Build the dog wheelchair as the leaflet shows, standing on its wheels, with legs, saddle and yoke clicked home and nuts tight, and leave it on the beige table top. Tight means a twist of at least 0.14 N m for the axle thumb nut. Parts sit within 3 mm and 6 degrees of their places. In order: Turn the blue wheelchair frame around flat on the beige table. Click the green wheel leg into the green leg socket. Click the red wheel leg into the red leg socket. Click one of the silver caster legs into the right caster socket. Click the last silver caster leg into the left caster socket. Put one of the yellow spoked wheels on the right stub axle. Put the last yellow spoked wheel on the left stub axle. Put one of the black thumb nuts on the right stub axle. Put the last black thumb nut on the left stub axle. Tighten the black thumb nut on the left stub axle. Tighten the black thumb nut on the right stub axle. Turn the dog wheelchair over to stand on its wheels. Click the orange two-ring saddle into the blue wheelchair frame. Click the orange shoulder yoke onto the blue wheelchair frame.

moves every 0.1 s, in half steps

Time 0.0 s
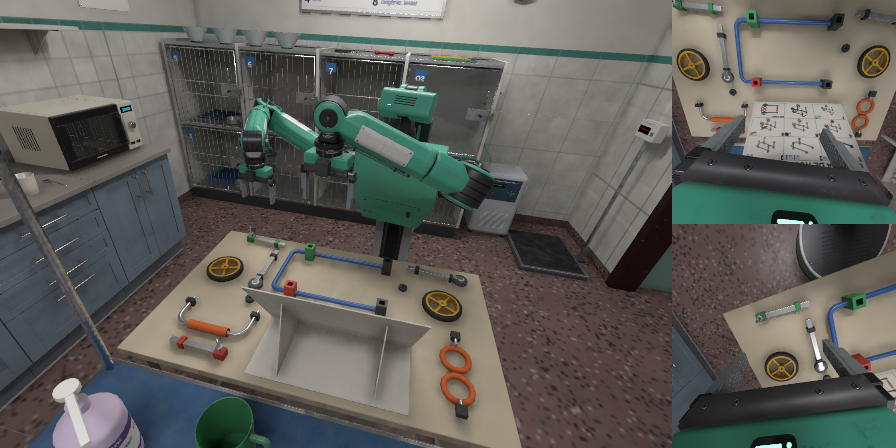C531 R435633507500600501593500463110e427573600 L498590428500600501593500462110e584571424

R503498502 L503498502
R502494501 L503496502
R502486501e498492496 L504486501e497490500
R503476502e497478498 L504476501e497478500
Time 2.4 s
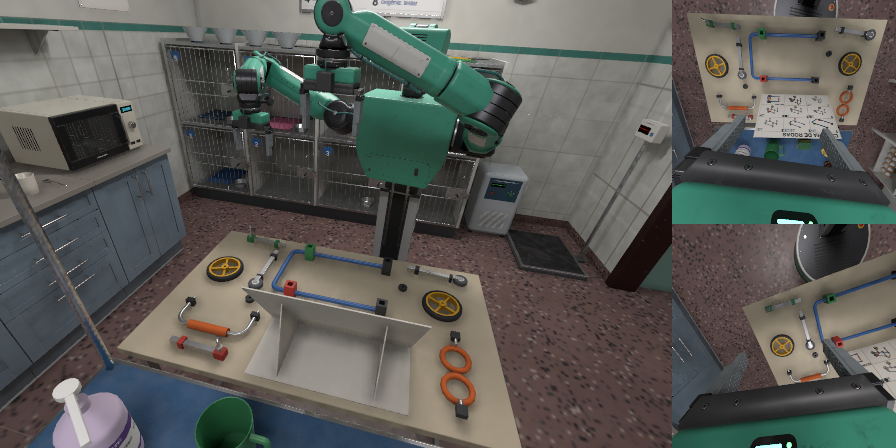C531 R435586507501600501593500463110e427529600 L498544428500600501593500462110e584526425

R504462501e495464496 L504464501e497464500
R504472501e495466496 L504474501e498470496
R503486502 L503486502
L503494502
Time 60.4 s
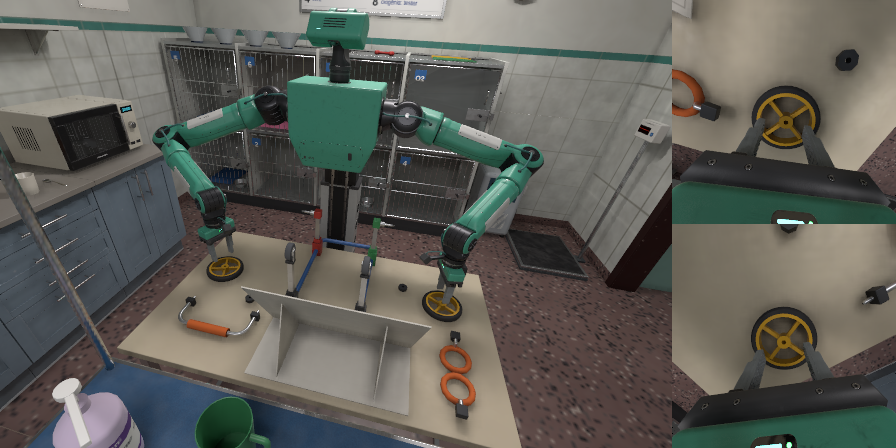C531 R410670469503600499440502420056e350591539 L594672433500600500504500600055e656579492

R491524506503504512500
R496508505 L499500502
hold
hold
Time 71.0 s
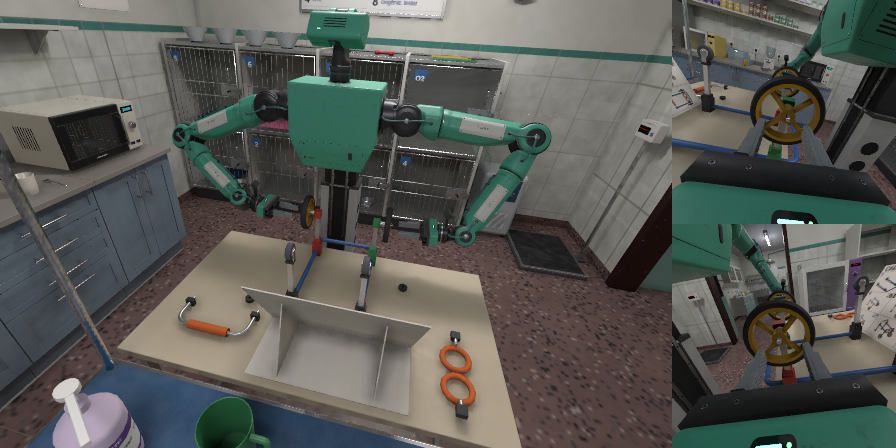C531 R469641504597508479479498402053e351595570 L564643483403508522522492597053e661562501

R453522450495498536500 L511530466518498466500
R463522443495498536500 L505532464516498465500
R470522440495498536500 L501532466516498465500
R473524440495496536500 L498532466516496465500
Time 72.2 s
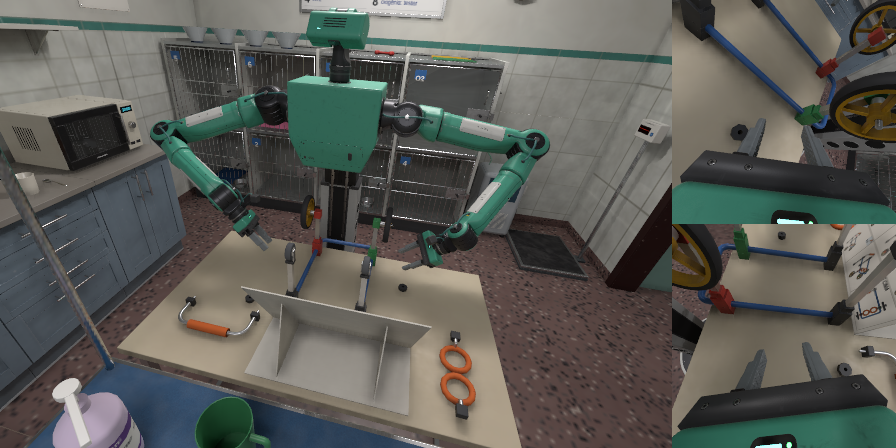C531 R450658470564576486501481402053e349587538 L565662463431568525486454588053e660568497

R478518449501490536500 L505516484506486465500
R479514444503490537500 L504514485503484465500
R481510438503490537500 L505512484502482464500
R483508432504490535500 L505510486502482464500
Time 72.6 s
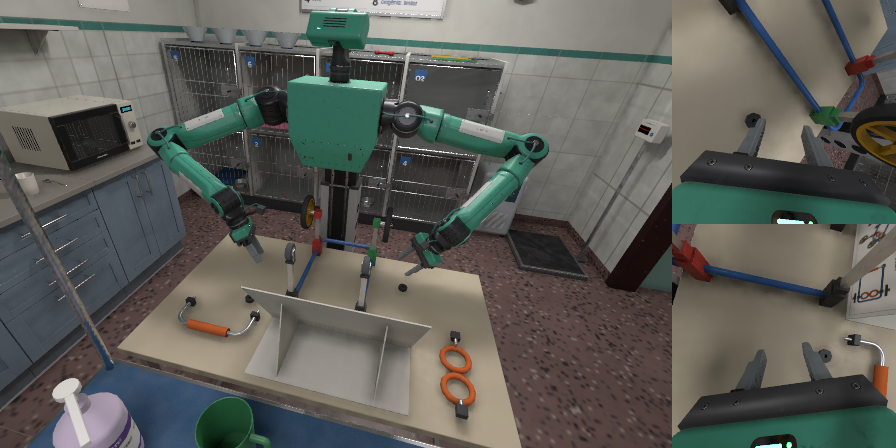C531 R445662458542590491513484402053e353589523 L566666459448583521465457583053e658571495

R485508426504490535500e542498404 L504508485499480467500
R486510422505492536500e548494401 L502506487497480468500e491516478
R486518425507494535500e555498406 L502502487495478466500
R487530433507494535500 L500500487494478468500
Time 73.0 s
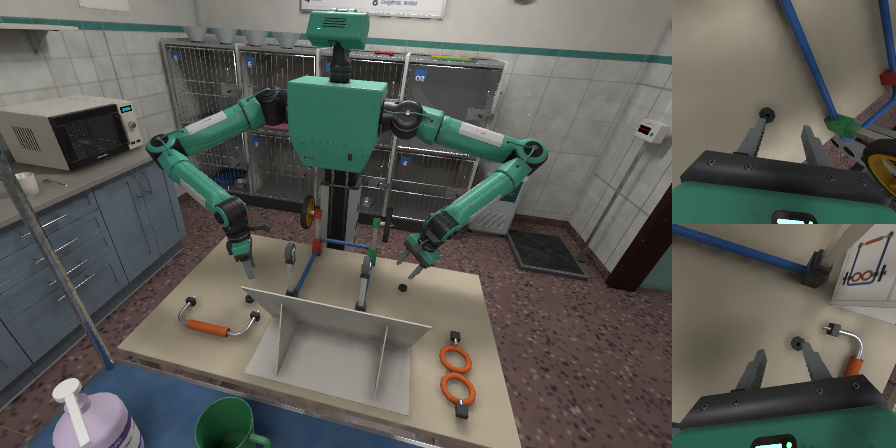C531 R442665441517598496523493403053e363588503 L567667456468594513444470577053e657574491

R491540456506496529500 L501502488493476470500
R493544475503500522500 L500504490491476471500
R496530492503500512500 L499506492491476471500
R497510500501500506500 L498512493493476472500
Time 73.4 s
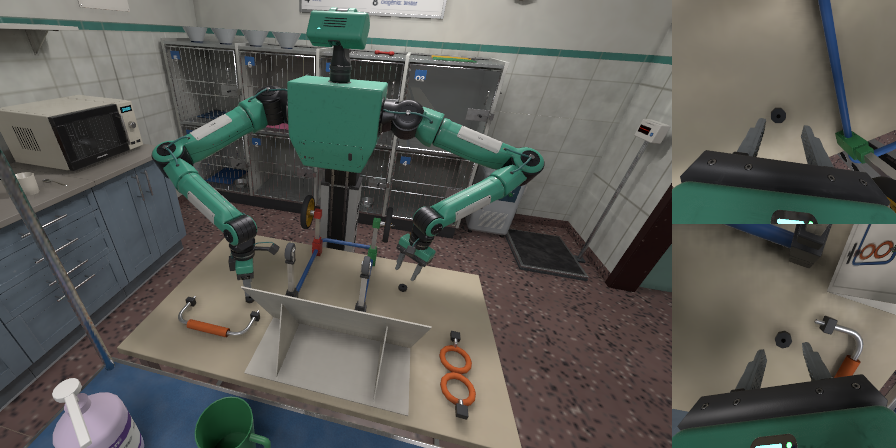C531 R441673434500600500525500403053e372591493 L567669453487599504427488567053e653581487

L499520494494478478500
R499498504498500499500 L500524497495484484500
L500516500497492490500
R499498502
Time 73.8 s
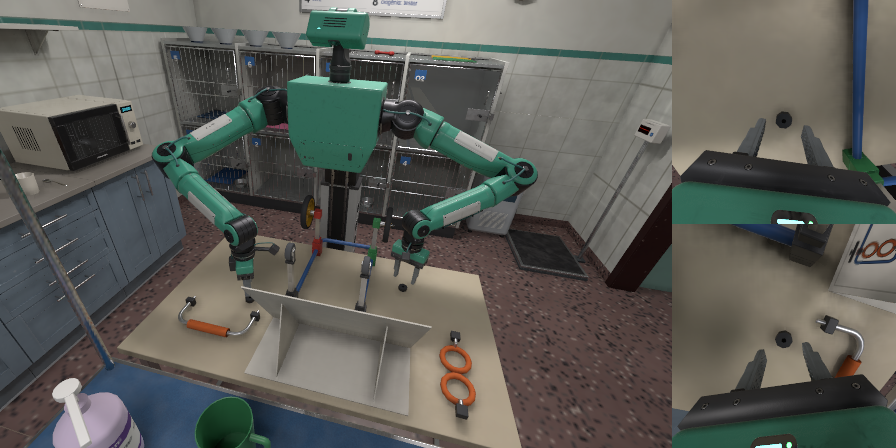C531 R441673434500600500525500403053e372591493 L567673452500600500418500558053e649588484

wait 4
R500498503
hold
hold
hold
R499516502500494500500 L503516512500498500500
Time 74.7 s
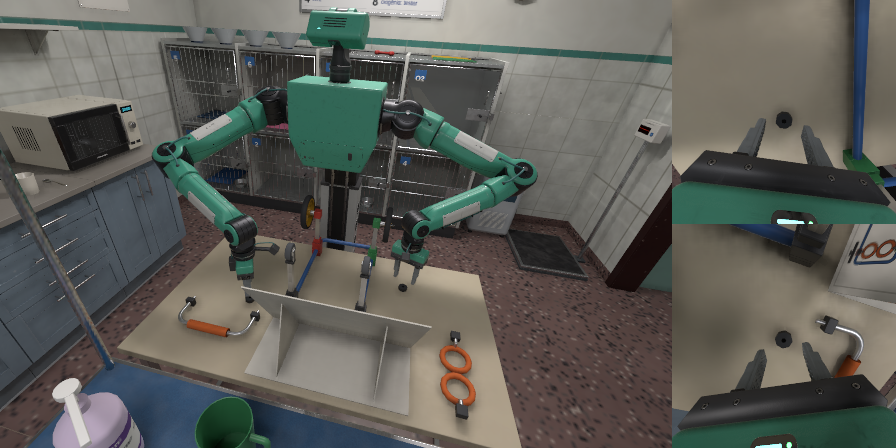C531 R441673434500600500525500403053e372591493 L567673452500600500418500558053e649588484

R498534503500490500500 L507536520
R498544503 L505546516
R499542502 L502544507
R499536502 L500536503
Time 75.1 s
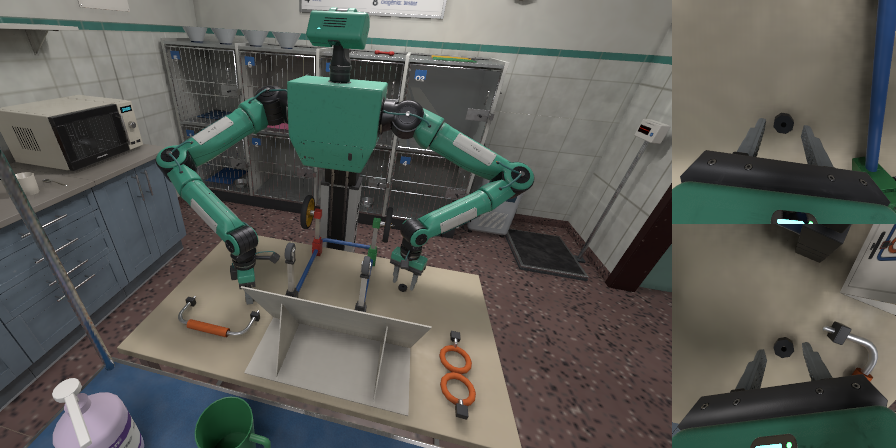C531 R440682434500600500529500404053e374594493 L568683455500600500418500557053e649591485

R499526502 L500526500500500500500
R499518502 L499516502
R499512504 L500510503
L500504503
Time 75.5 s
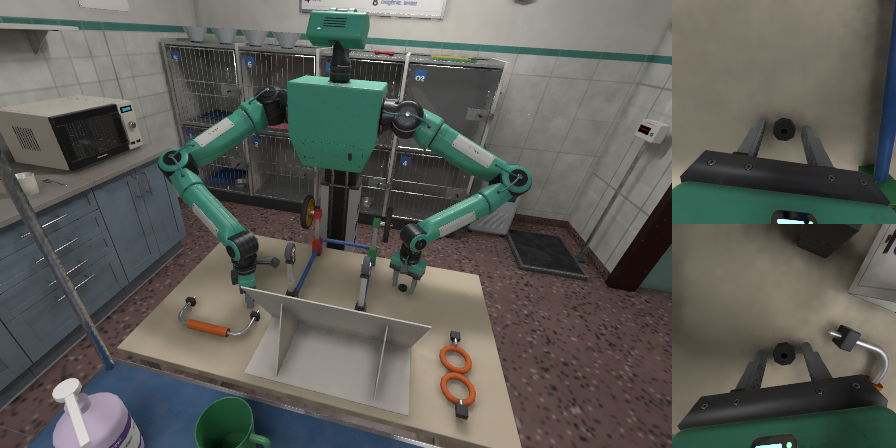C531 R441686434500600500529500404053e375597493 L568687455500600501418499557053e648593485

R499500502 L499500502
hold
R499498502500500500460 L499498502500500500460
R499498502500500500460 L499498502500500500460
R499498502500500500460 L499498502500500500460
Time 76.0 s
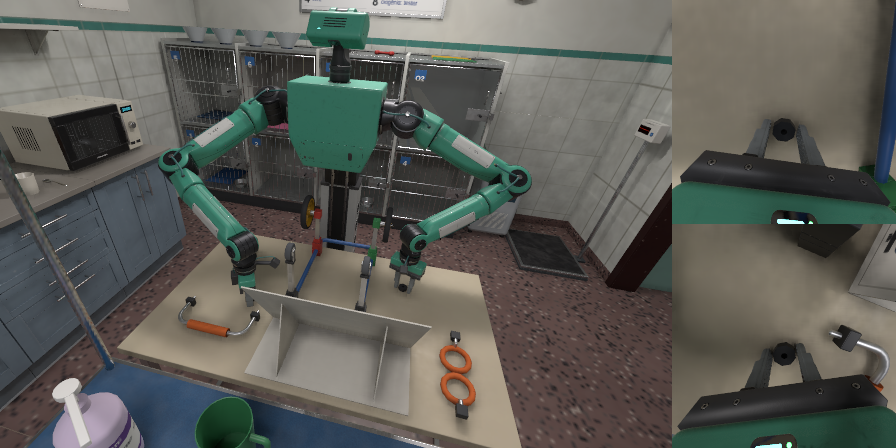C531 R440686434500600500529500404029e375597493 L568687455500600501418499557029e648593485

R499498502500500500471 L499498502500500500471
hold
hold
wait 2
R500474503 L500474503
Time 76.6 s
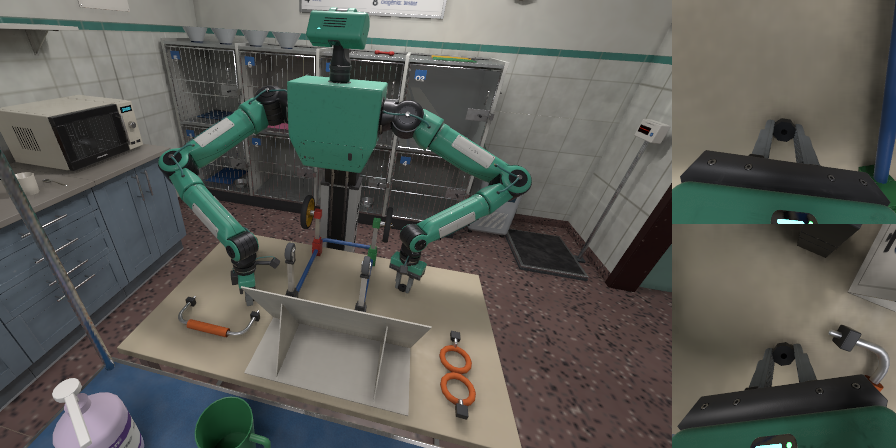C531 R440686434500600500529500404029e375597493 L568686455500600501418499557029e648593485

R500450503 L500450503
R502436507498502493500 L499444504501494506500
R505434516496504485500 L494452508503490512500
R508438533496506475500 L493458512507484520500
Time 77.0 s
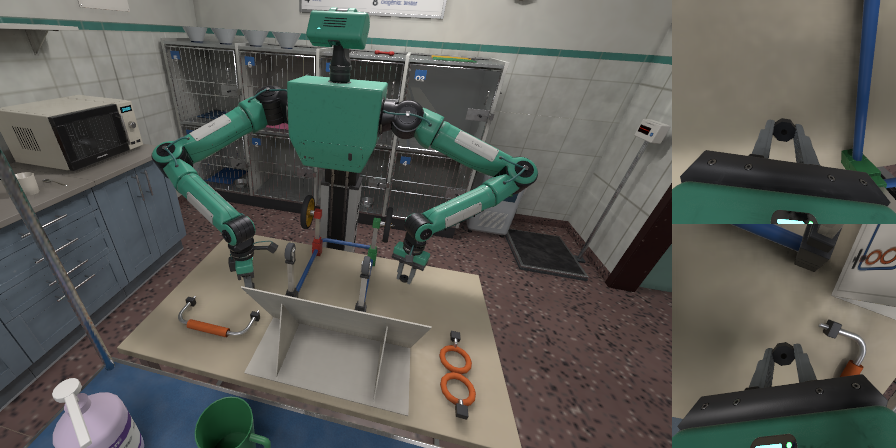C531 R441672436508600498527496404029e370592496 L568675455493600502415493553029e651587486

R512446551497508468500 L494466518508480526500
R512456564496510465500 L494472521510478527500
R514464572496510465500 L495476524511478528500
R515470574497508463500 L495480526513478527500
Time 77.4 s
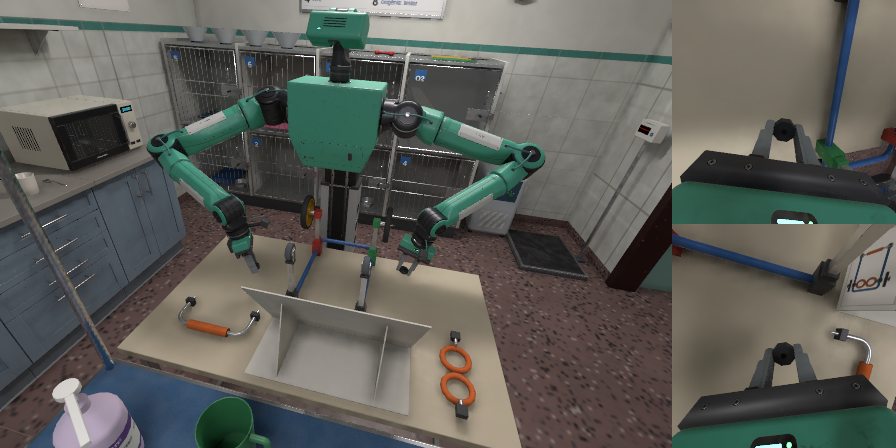C531 R444664450532594494518488402029e359590511 L567670460473596507411472536029e656577492

R516474569497508463500 L495482526513480527500
R514476565497508463500e466492579 L495482524514480528500
R513478562497508463500e470486575 L495482524517480528500
R516478559500508463500 L495482524517480528500
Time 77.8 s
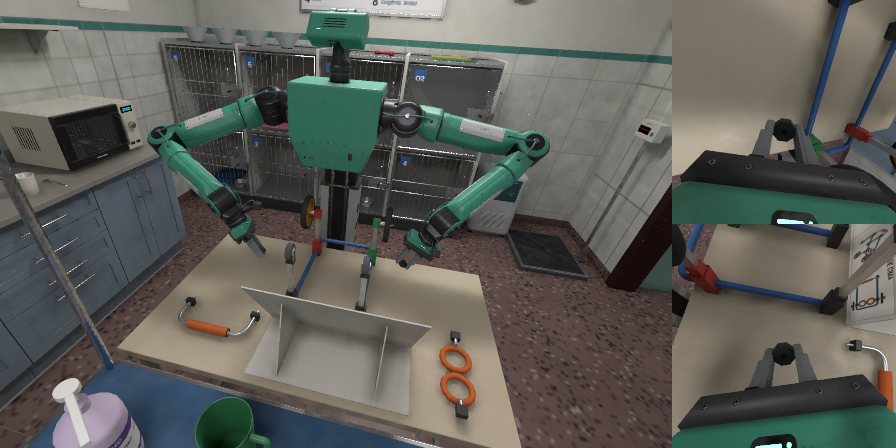C531 R447658464556582490508483402029e351588529 L566666464453587512415451518029e659569497

R515476556500508463500 L498482523518480526500
R515476551502508464500 L498480523518482526500
R515476551502508464500 L496478522518482526500
R516474549502508464500 L498478523521484526500
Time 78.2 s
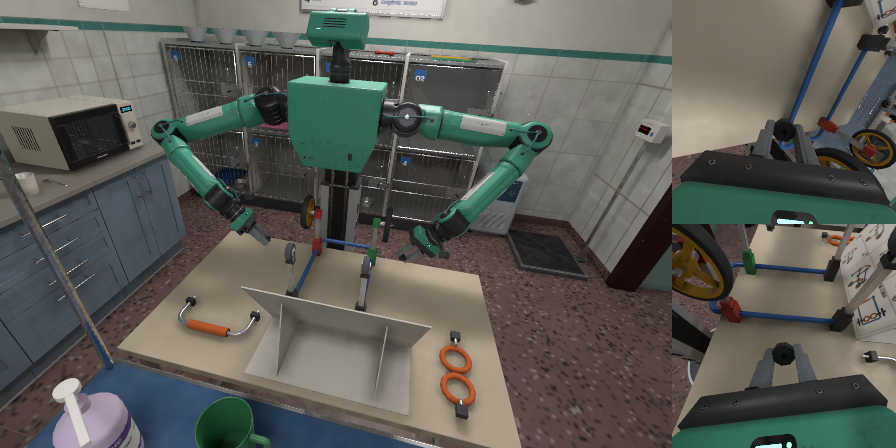C531 R451653475575565488497484401029e348586543 L565662469435575515424435499029e661562500

R515474551501508466500 L499478522524484525500
R515476554502508464500 L499476522524484525500
R517476558502508464500 L500476520524486525500
R519474564502506464500 L502474521524486525500
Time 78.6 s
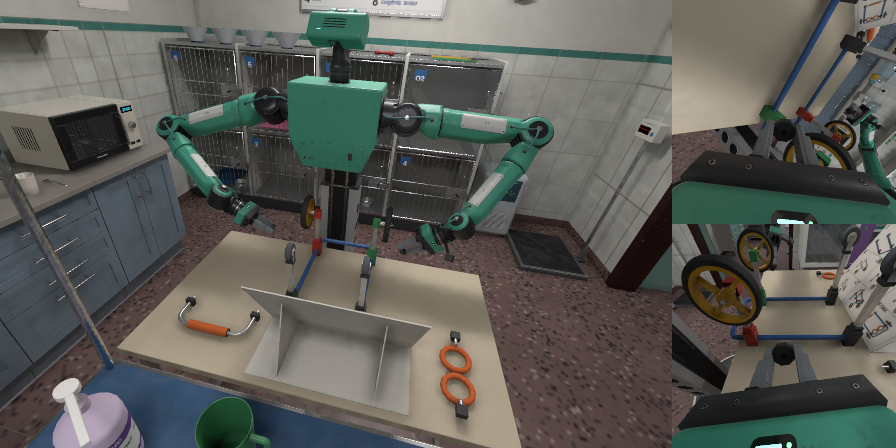C531 R454648486589543483488488402029e347585555 L565657473421559519438424479029e661559501

R522474568502506464500 L503472522525488526500
R525476571502506464500 L506470522525488526500
R531478573503504462500 L506470522525490526500
R538478566503504462500 L509470522527492525500
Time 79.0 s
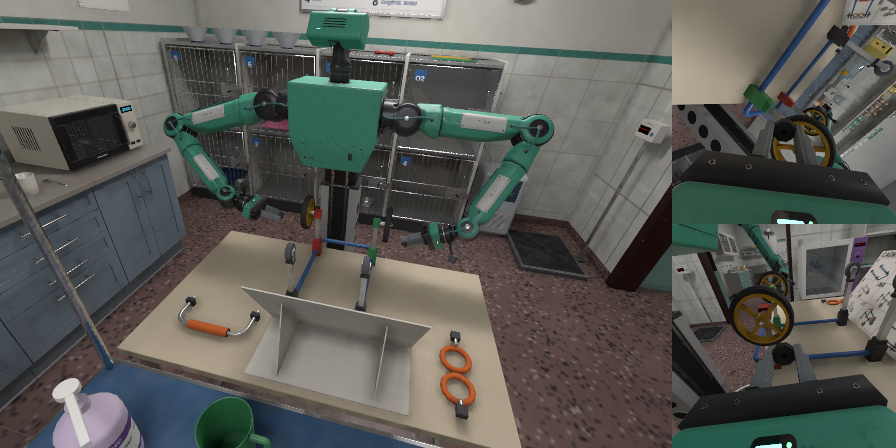C531 R460643501596518480481495402029e348586567 L567651477410539520456420459029e662557502

R548480556502504464500 L511470523527492525500
R554484535501502471500 L509470524527492525500
R552490517501500478500 L505468524527494525500
R534494505500498487500 L501470523527496525500
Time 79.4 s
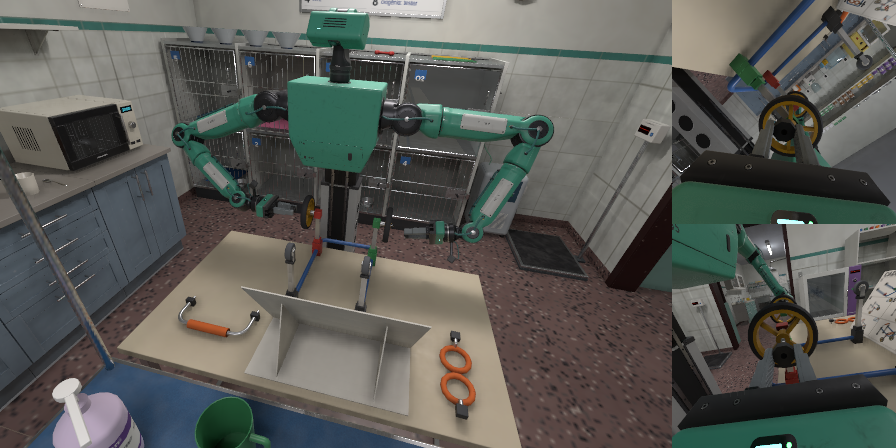C531 R471640507598499479479500402029e352596571 L568645482404518521473424441029e662557502

R512498501501500496500 L493474522527498525500
L484480518522500521500
R498500503500500500500 L478486513515500516500
L483492510507500510500
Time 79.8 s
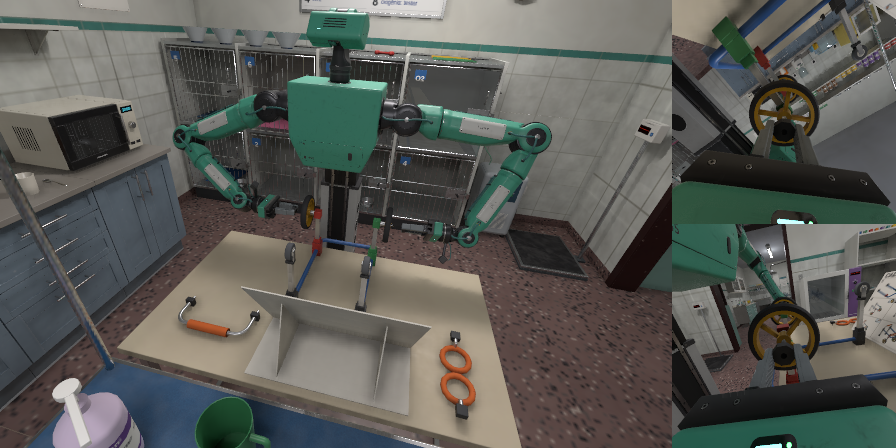C531 R471640507598498479479500402029e352597570 L565641485402501522484430431029e661562501

hold
hold
hold
R513500500 L489498504
R522500497e506518485 L480496507
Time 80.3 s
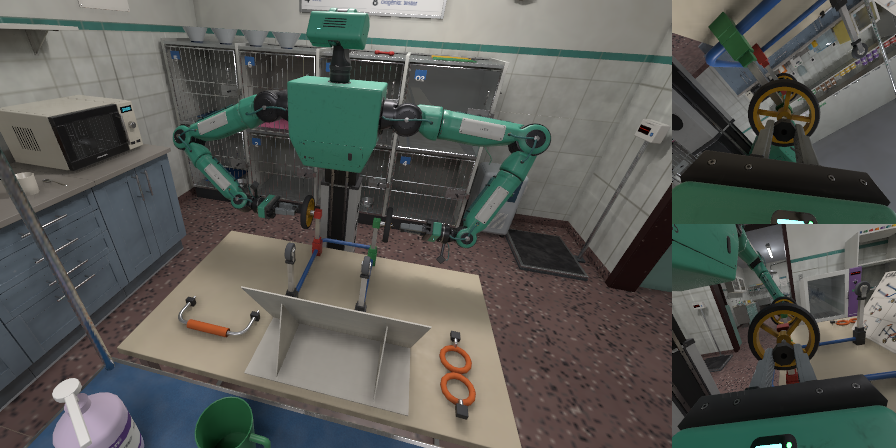C531 R472640507598498479479500402029e353598570 L564641485402500522485430431029e661563501

R517498498500500497500 L482498507
hold
R500500503500500500500
hold
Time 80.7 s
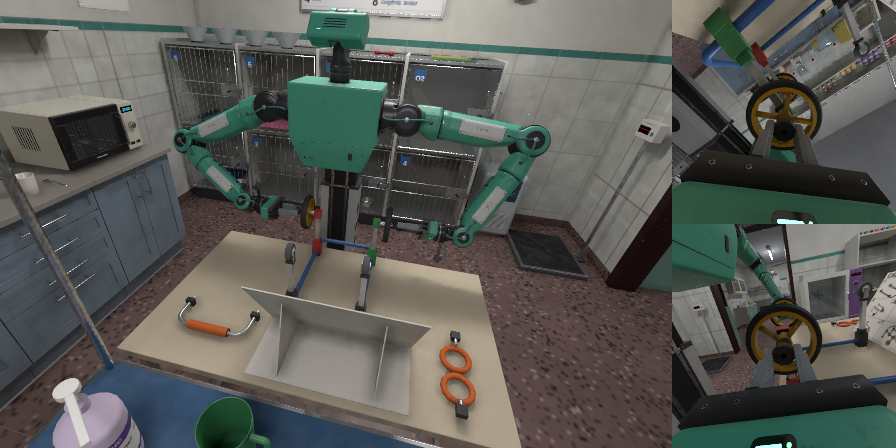C531 R474640506598497479479500402029e353600569 L562641486402500522485430431029e661564501

hold
R502498501 L496498502500500497500
R506498499 L492498504
R507500500 L491498506
R509500502 L491498506500498500500
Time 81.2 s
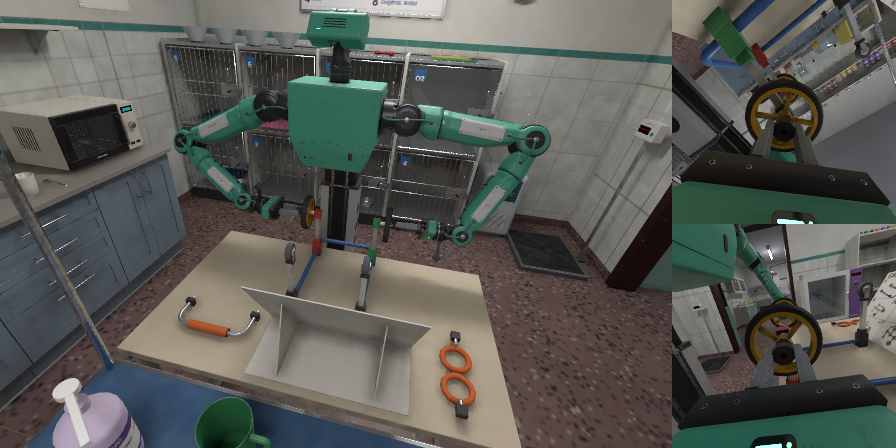C531 R475640506598497479479500402029e354601568 L561641486402501522484430431029e661564501

R510498500 L490498503
R510498500 L489500504
R510500500 L489500504
R510500500 L489498504
